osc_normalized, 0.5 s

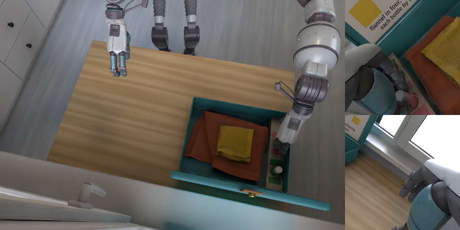R 657 -180 1008, 18 -3 -98, 98 -12 18, 65, tips 21 16 153, 30 101 155, 6 101 155. L 915 412 848, 4 9 -100, -93 38 0, 20, tips 21 -36 153, 30 -76 154, 6 -76 154. Camera 1217 38 1873, -37 -4 -93, 0 100 -4

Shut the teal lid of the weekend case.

[0.000, 0.000, 0.000, 0.000, 0.000, 0.000, -0.09, 0.000, 0.000, 0.000, 0.000, 0.000, 0.000, 0.000, 0.000, 0.000, 0.000, 0.000, 0.000, 0.000, 0.000, 0.000, 0.47, 0.002, 0.019, -0.001, 0.000, -0.037, 0.000, -0.001, -0.050, 0.000]
